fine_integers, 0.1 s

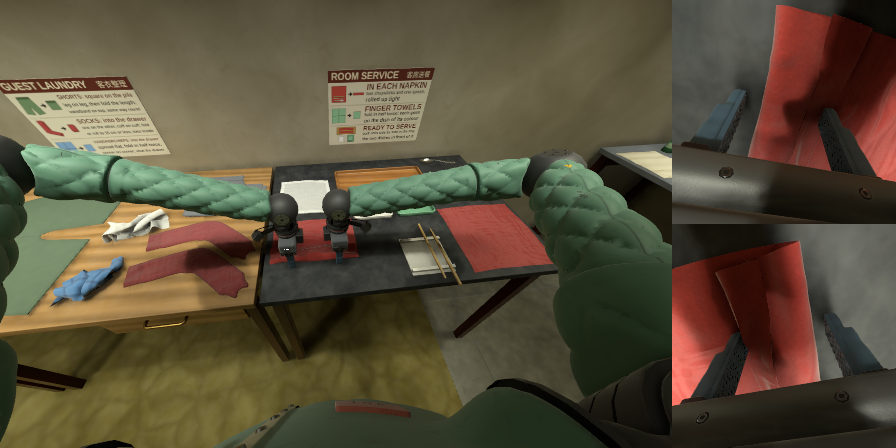R 599 -72 815, 0 0 -100, -100 1 0, 71. L 601 79 815, 1 0 -100, 100 -1 1, 68. Base. Head -7 46. Camera 144 -10 1431, 68 -8 -72, -12 -99 0
59908,-7246,81544,22048,-22339,6,7085,60143,7941,81509,22332,22009,26,6814,0,0,0,-1217,7997

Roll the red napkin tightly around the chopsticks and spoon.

59603,-7227,81562,22045,-22340,5,6935,59765,7898,81493,22346,22023,0,6514,0,3,2,-1229,7996
